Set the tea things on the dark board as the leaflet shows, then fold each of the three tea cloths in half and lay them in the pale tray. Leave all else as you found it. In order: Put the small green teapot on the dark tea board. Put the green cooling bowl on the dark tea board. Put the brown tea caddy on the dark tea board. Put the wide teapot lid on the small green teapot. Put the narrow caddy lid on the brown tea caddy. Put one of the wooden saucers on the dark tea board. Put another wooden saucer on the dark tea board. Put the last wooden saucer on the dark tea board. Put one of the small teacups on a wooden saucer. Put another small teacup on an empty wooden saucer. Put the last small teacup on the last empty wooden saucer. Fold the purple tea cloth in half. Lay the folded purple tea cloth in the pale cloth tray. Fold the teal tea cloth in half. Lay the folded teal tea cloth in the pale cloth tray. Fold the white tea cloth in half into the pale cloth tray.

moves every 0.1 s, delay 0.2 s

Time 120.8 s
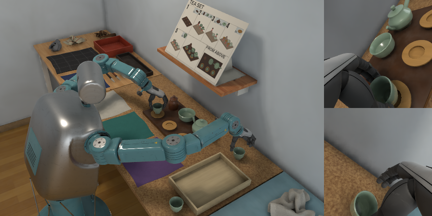C536 R598760524500600500591500541084t515497625i521596625m504596625e516720474 L496759601500600501401500484048t515487624i521424625m504424625e415715643

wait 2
L500501500
L500502500
L500504500
L500505500
L500505500
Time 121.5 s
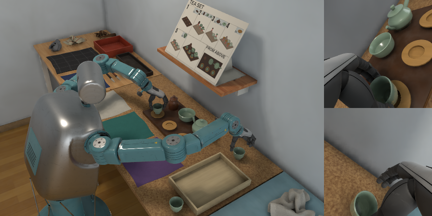C536 R598760524500600500591500541084t515497625i521596625m504596625e516720474 L496759601500600500401500484048t515487624i521424625m504424625e415715643

L500504500
L500504500
L500503500
L500503500
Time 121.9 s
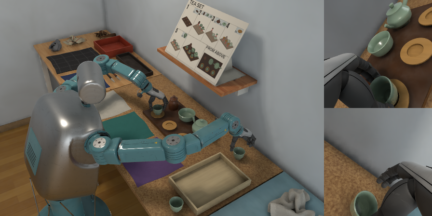C536 R598760524500600500591500541084t515497625i521596625m504596625e516720474 L496761601500600501401500484048t515487624i521424625m504424625e415717643

hold
L500502500
L500500500
hold
hold
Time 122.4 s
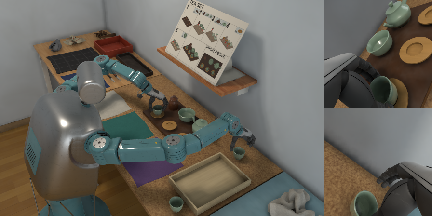C536 R598760524500600500591500541084t515497625i521596625m504596625e516719474 L496762601500600501401500484048t515487624i521424625m504424625e415717643

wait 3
R500501500 Lt501492499i500505499m500503499
R500503500i500499500 Lt500498500i500501500m500501500
R500506500t500501500m500499500 Lt500501500i500499500m500499500
R500508500t500499500 Lt500501500i500498500m500498500
R500509500t500504500i500497500m500498500 Lt500502500i500498500m500498500
